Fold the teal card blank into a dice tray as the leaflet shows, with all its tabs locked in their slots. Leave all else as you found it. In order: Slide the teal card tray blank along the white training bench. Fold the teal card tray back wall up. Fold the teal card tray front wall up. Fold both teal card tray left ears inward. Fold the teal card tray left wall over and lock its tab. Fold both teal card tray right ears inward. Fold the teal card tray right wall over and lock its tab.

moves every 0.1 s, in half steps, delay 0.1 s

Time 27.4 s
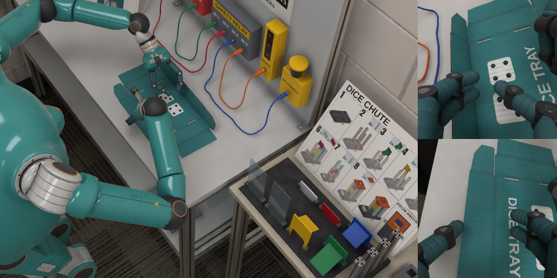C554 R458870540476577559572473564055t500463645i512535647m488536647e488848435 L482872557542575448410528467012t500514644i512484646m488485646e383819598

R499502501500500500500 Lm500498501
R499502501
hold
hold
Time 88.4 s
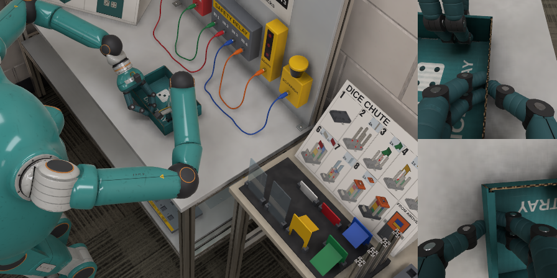C554 R487876531491599513442485580000t500492643i512509645m488509645e494831449 L462877540545570445420504440000t500506645i512494646m488494646e368823602

Rt500515492i500488495m500488495
R499500501t500505498i500496499m500496499
R497500503t500499500i500501500m500501500
Rt500498500i500502500m500502500
Rt500498500i500504500m500504500
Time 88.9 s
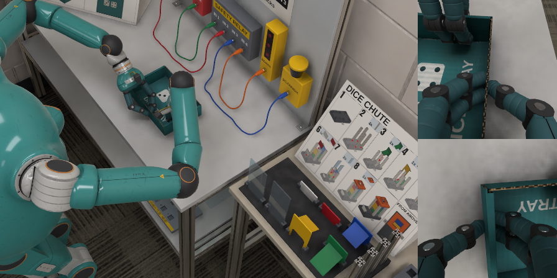C554 R487876531491599513442485580005t500489643i512510645m488511645e494831449 L462877540545570445420504440000t500506645i512494646m488494646e368823602

hold
Rt500499499
Rt500500499
hold
Lt500478487m500520489
hold
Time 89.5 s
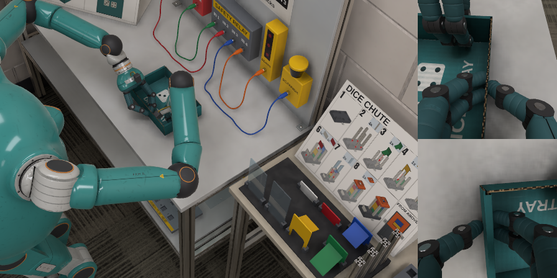C554 R486876531491599513442485580010t500487643i512514645m488514645e494831450 L462877540545570445420504440000t500506645i512494646m488494646e368823602

R501500501
hold
R501496501t500501499
R501492501501500501500
R501476499509500508500
R501460499516500512500
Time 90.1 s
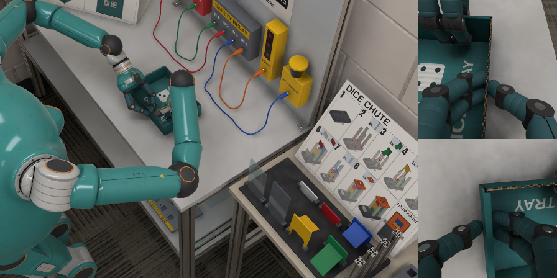C554 R486873531489598516442481579010t500487643i512514645m488514645e495830448 L462877540545570445420504440000t500506645i512494646m488494646e368823602

R501456499520500514500
R500458500522500515500
R498460504524500518500
R498464510527500521500t500500501i500501500m500501500
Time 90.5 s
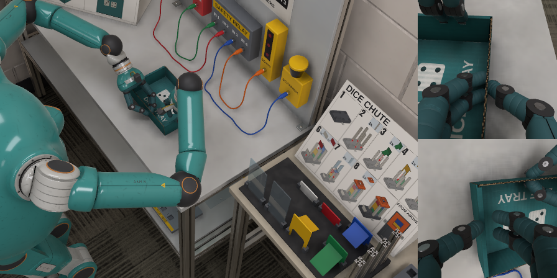C554 R486863532477592532445461574009t500487642i512514645m488514645e496831441 L462877540545570445420504440000t500506645i512494646m488494646e368823602

R500480521527500521500t500497502i500503500m500502500
R504496531529500520500t500495503i500503501m500503501
R507514523520500514500t500495502i500503501m500503501
R509524510i500502501
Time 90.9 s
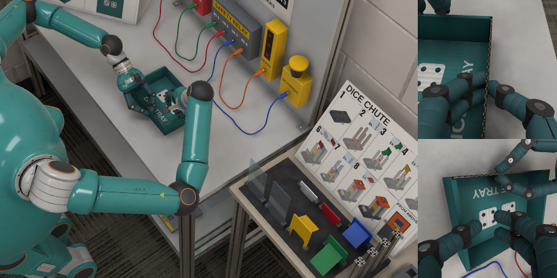C554 R486861537465581548452441565016t500483645i512516646m488516646e494837438 L462877540545570445420504440000t500506645i512494646m488494646e368823602

R505526503501500501500t500498501
R503524500
R503522497i500501500
R502522496t500495501
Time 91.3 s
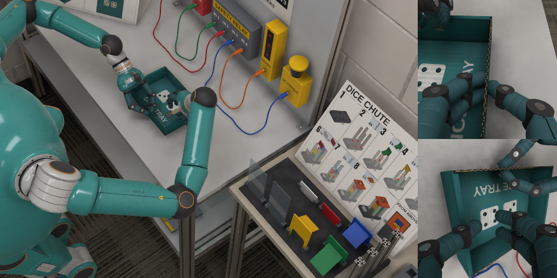C554 R487865537464580549453440564013t500487643i512517646m488517646e493838438 L462877540545570445420504440000t500506645i512493646m488494646e368823602

Rt500492502
Rt500488504
Rt500486505
Rt500484505
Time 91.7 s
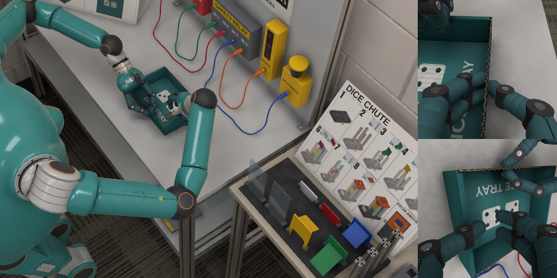C554 R487865537465580549453440564011t500489642i512518646m488517646e493839438 L462877540545570445420504440000t500506645i512493646m488494646e368823602

Rt500483505
Rt500482505
Rt500481505
Rt500480506
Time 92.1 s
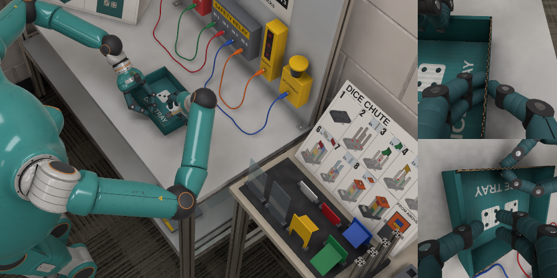C554 R487865537465580549452440564014t500487643i512518646m488517646e493839438 L462877540545570445420504440000t500506645i512493646m488494646e368823602

R501510499t500479506
R500502500t500479505
R500494500t500479504 L497510500
R501484499 L497506500t500480488i500517491m500518490
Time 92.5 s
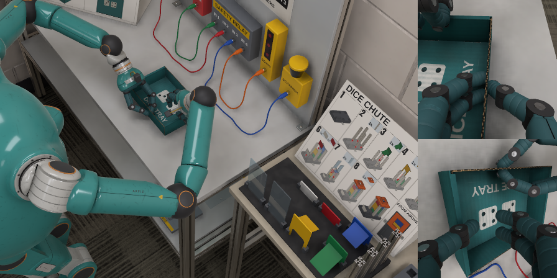C554 R486863538464580549453440564022t500478646i512518646m488517646e493838439 L462877540545570444420504440000t500506645i512494646m488494646e368823602

R504472496t500485503 L497504500t500490495i500508496m500508496
R503468497t500491502 L497502500t500501500i500499500m500500501
R499466499t500498500m500501500 L497500500501500501500t500502500i500499500m500499500
R499468499501500501500t500507498 Lt500500499m500501500
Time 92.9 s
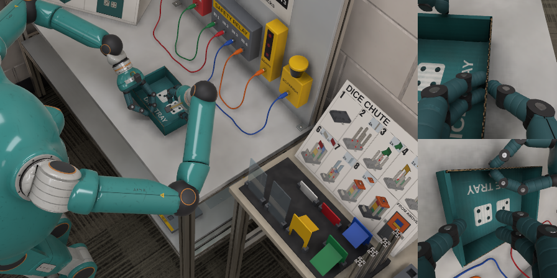C554 R487857537465580548453440564035t500465649i512518646m488517646e495835439 L462877540545571445420503440000t500508645i512492646m488492647e368823602

R502472496501502501500t500514496i500498499m500499499 L500500500t500500499i500499500m500500499
R499474493501504501500t500509497i500502500m500502500 L501498499t500501500m500499500
R498474491504504502500t500507498 L501488499t500511500i500490500m500489499
R498474489504504502500t500502500i500504501m500504501 L499476499t500509501i500495500m500492500
